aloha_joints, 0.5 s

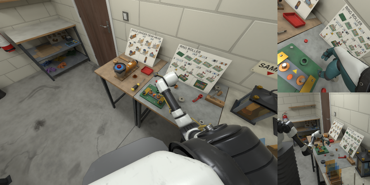R joints 8 24 100 -5 -85 52, 455 -434 102, 1 1 -100, 63 -78 0, 44, tips 15 17 124, 24 76 125, 6 77 125, -10 39 64, -21 39 57. Torso joints 456. Base. Head -22 52. Camera 60 -32 701, 57 -23 -79, -38 -93 0
[0.145, 0.418, 1.748, -0.082, -1.477, 0.908, 0.46, 0.015, 0.017, 0.124, 0.024, 0.076, 0.125, 0.006, 0.077, 0.125, -0.010, 0.039, 0.064, -0.021, 0.039, 0.057, 0.456, 0.000, 0.000, 0.000, -0.385, 0.908]

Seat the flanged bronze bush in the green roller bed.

[0.303, 0.584, 1.263, 0.099, -1.139, 0.806, 0.46, 0.015, 0.018, 0.124, 0.024, 0.077, 0.125, 0.006, 0.077, 0.125, -0.010, 0.040, 0.066, -0.022, 0.039, 0.060, 0.456, 0.000, 0.000, 0.000, -0.385, 0.908]
